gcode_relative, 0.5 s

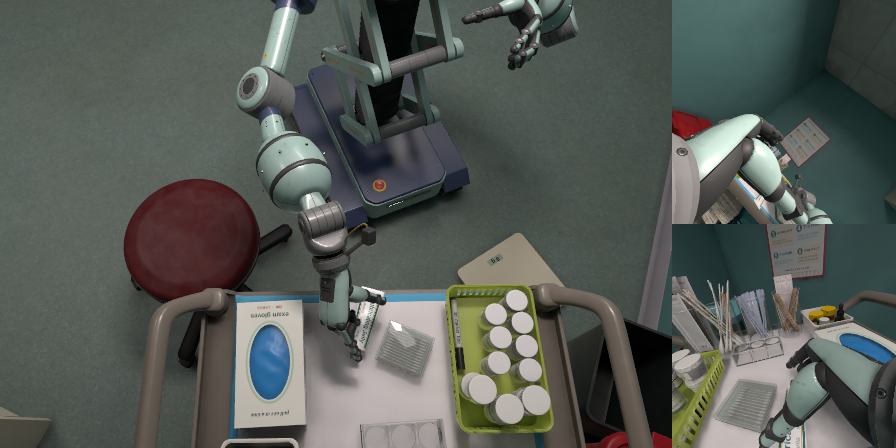R 801 -411 869, 47 45 -76, 69 -72 0, 67, tips 15 -9 124, 16 102 125, 6 43 74, -10 40 66. L 443 -36 1087, 20 -98 5, -96 -21 -20, 96, tips 15 12 123, 21 -106 124, 4 -106 125, -13 -107 122. Camera 936 -530 1776, -35 14 -93, 37 93 0

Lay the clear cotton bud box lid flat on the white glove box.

T1 G91 G1 X31.4 Y30.6 Z-30.6 A0.0 B0.3 C0.8 S63.6
T1 M100 (thumb) 0.0 4.6 1.6
T1 M100 (index) -0.9 -3.7 1.5
